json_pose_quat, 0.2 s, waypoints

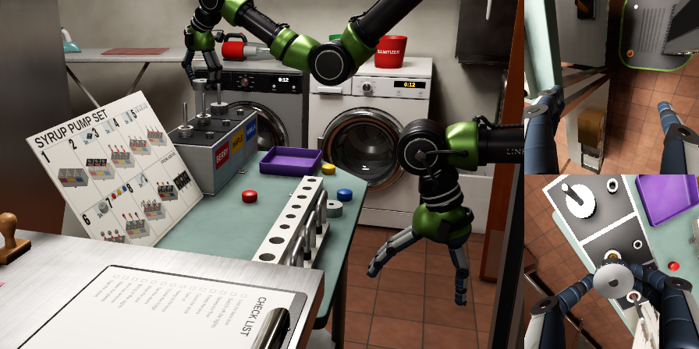R 705 -359 1050, 0 0 -100, -91 42 0, 43, tips 0 -29 144, 12 31 146, -12 31 146. L 130 218 846, 25 0 -97, -97 3 -25, 126, tips 0 75 145, 12 -74 147, -12 -74 147. Base. Camera 181 1076 1340, 23 -91 -34, -97 -24 -1
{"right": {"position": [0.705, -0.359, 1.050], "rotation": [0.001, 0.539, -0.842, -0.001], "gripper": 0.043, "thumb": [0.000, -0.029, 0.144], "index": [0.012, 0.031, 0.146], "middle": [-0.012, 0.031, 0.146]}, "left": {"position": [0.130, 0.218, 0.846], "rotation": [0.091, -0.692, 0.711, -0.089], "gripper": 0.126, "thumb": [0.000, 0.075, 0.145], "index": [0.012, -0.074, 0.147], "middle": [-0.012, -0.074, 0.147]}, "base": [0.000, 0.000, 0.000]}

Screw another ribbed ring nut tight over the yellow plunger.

{"right": {"position": [0.703, -0.360, 1.043], "gripper": 0.028, "thumb": [0.000, -0.010, 0.138], "index": [0.012, 0.013, 0.141], "middle": [-0.012, 0.013, 0.141]}, "left": {"position": [0.130, 0.219, 0.846]}}
